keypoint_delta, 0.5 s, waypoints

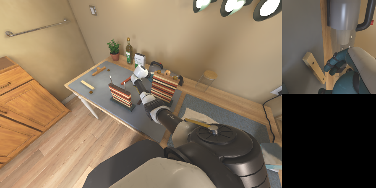R 152 575 584, 66 68 -32, 31 14 94, 35, tips 15 22 125, 24 72 125, 7 72 126, -10 40 66, -21 39 59. Base. Head -29 49. Camera 666, 1 78 63, 100 -2 0

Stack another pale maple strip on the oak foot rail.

R507524502500501504498500496t500501499i500500501m500500500r500500500l500500500 B499500500 E502500
